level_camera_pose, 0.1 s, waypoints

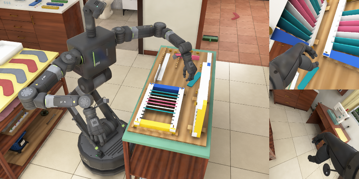R -212 1030 867, 0 100 0, 46 0 -89, 50, tips 15 14 124, 24 79 126, 6 80 126, -10 40 66, -21 39 59. L 338 1046 1420, -12 97 19, -54 -23 81, 17, tips 15 -31 125, 23 -63 126, 7 -63 126, -10 -40 66, -21 -39 59. Base. Camera 1171, -2 63 78, 100 3 0
R447758467500600500546500411050t500500500i500500500m500500500r500500500l500500500 L585762605488597519446477581017t500500500i500500500m500500500r500500500l500500500 B500500500

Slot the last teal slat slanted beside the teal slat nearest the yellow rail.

R447758466500600500546500411051 L590763612490598515439482577017t500501500i500499500
